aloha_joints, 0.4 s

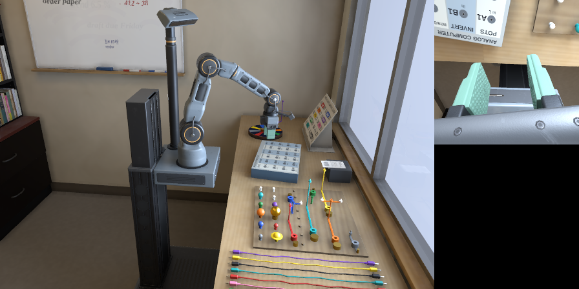R joints -14 8 115 0 56 1, 428 95 258, 0 0 -100, 23 -97 0, 45. Torso joints 573. Base. Camera 338 -1505 896, -9 91 -40, 99 11 1
[-0.251, 0.141, 2.015, 0.002, 0.986, 0.023, 0.48, 0.573, 0.000, 0.000, 0.000]

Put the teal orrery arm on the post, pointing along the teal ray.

[-0.219, 0.143, 2.019, 0.002, 0.980, -0.005, 0.38, 0.573, 0.000, 0.000, 0.001]
